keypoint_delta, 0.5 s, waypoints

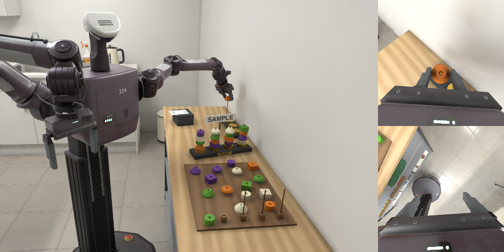R -300 384 684, 0 100 0, -62 0 -78, 110. L 278 536 1793, 40 82 41, 71 0 -70, 48. Base. Camera 702, 1 38 92, 100 -3 0

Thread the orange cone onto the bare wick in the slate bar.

R499500500501500500501500500 L499569499493500508507500495 B500500500
